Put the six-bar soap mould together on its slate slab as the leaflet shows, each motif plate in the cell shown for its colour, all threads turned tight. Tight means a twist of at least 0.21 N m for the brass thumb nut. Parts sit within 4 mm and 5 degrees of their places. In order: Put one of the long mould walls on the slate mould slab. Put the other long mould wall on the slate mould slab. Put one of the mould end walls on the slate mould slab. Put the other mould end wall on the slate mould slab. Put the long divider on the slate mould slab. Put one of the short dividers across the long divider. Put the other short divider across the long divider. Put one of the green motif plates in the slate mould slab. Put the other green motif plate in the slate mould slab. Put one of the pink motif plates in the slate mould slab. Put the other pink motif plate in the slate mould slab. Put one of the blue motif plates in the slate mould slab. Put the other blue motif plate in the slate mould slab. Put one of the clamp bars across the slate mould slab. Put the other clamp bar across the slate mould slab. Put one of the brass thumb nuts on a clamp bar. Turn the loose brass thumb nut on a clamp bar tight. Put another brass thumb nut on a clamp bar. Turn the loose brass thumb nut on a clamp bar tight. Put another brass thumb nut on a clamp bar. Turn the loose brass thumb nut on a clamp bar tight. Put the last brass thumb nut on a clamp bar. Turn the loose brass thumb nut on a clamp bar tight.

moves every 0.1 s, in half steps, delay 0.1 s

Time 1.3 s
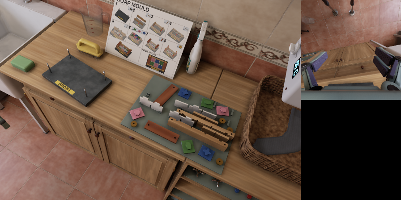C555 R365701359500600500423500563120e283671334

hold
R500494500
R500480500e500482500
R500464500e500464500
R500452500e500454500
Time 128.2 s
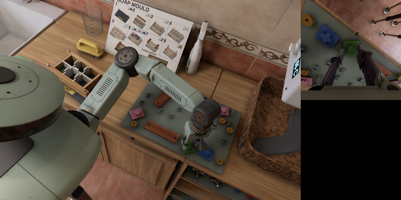C555 R556714344500600500401500485036e491663405

R498524502
R500514500
hold
R500502500
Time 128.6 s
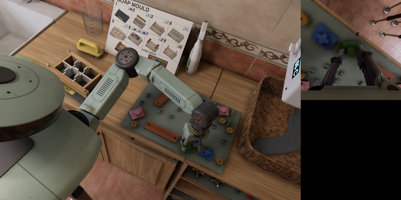C555 R556719344500600500401500485036e491665406

R500500500500500500464
hold
hold
hold
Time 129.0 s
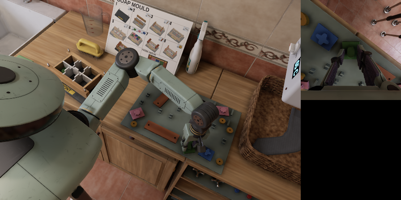C555 R556719344500600500401500485032e491665406

hold
hold
hold
hold
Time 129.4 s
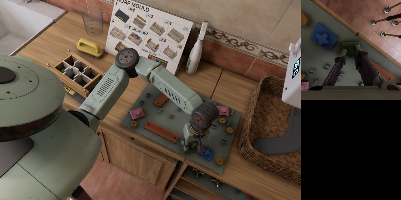C555 R556719344500600500401500485021e491665406

R496480504
R488460508
R467450525500494500500
R441448544500488500500
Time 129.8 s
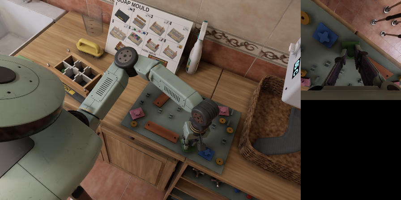C555 R555715345500600500401500485020e489664406

R422452559500482500500
R410458567500480500500
R406466571498480502500
R402470573498480502500
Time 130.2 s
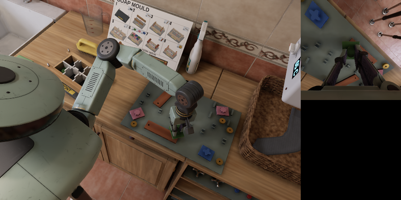C555 R540704357501600500404501474020e470660413

R402476573500480504500
R402480571500480504500
R402484573500480502500e374510498
R398488575500480502500e359498483
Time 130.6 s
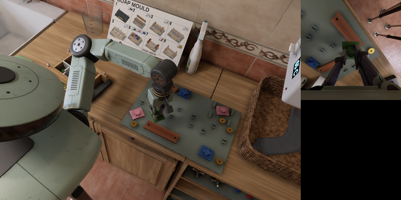C555 R519699373501600500409500460020e444662418

R400490573500480502500e361492466
R400490573500478502500e364494454
R400492575500478502500e372496444
R398492575500480502500e378494434
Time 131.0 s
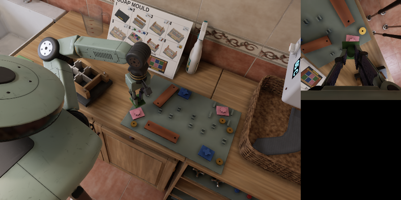C555 R497696388501600500416500446020e414662412

R400492575500480502500e396496431
R402492575500480502500e408494427
R400494575500480502500e420492427
R400492575502480502500e432488426
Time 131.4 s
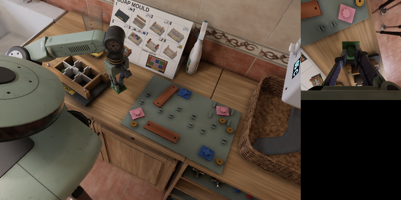C555 R476695405500600499425500434020e390661397

R400494575502480500500e444502438
R402496575500480500500e456496441
R410502567500480502500e468486447
R428506554502484502500e479494465
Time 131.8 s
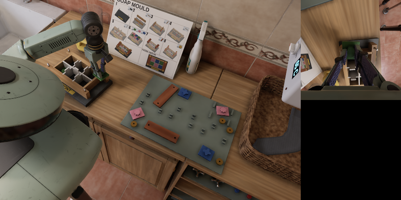C555 R454693421501600499436500423020e377661383

R451516538502490502500
R477524521
R492520508
R498512502
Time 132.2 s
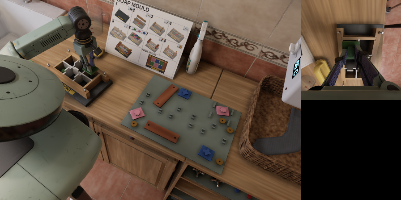C555 R443696429500600499442499419020e374662378

R500506500
R500504502
hold
R500500500
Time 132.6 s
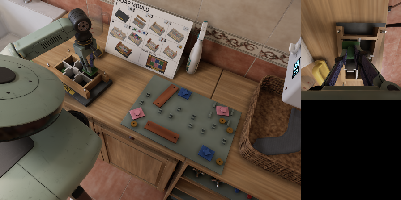C555 R443698429500600499442499419020e373662378

hold
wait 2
R500504500
R500510500
R500512498
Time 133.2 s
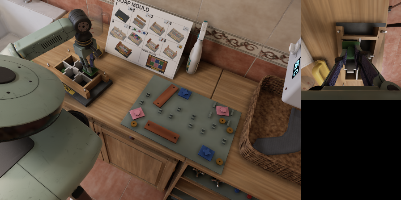C555 R443699429500600499442499419020e373663378

R500512498
R500512500
R500512500
R500510500
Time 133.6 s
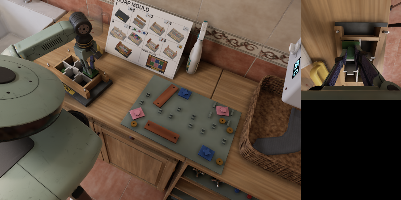C555 R443702429500600499442499419020e373664378

R500510500
R500510500
R500512500
R500512500
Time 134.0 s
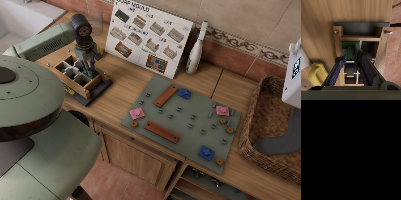C555 R443704429500600499442499419020e372665378

R500512500
R500512500
R500510500
R500510500
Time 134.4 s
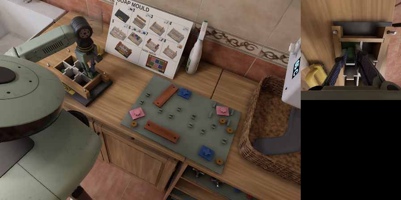C555 R443707429500600499442499419020e372667378

R500510500
R500512500
R500512500
R500512500
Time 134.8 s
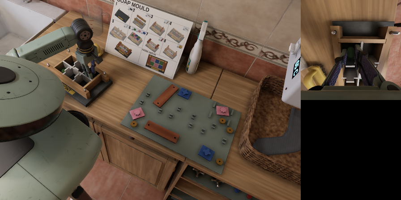C555 R443709429500600499442499419020e371668378

R500510500
R500510500
R500512500
R500512500
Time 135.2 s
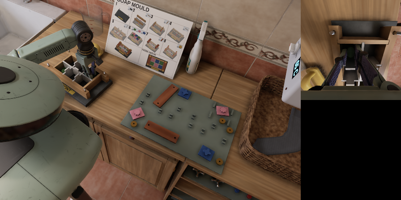C555 R443711429500600499442499419020e371669378

R500508500
hold
hold
R500500500500500500510
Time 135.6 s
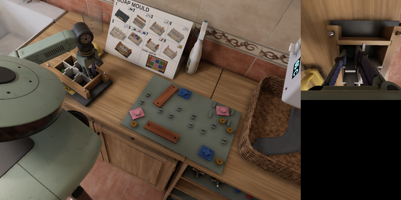C555 R443713429500600499442499419020e371670378

R500500500500500500503
hold
hold
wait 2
R500490500500500500494
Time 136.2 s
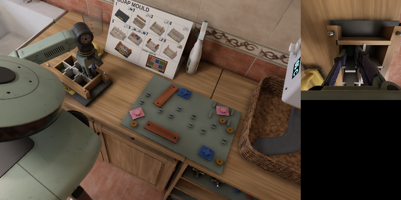C555 R443713429500600499442499419023e371670378

R500476500
R500454500
R506436496500502500527
R529436477500506500500
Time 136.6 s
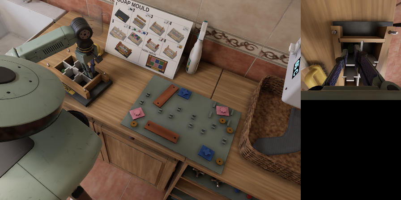C555 R443706429500600499442499419017e371667378

R559444454500512500500
R580470437500520500500e531464521
R594494427500526500500e535472531
R598514423500526500500e539480539
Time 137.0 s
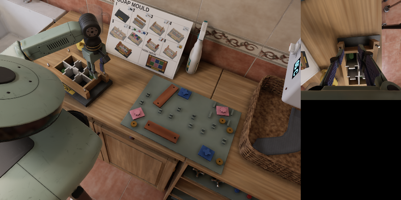C555 R456696419500600500433500426042e376660381

R596522423498526498500e545482543
R596528425498526498500
R594532427500526498500e566502566
R596536425500526498500e581516579
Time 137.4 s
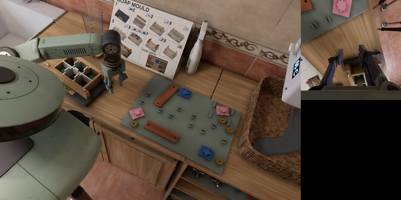C555 R477701402499600500420500440044e387655390

R592536429498526498500e588510571
R584534433498524498500e594522571
R568532444500520498500e586522557
R547530462500512498500
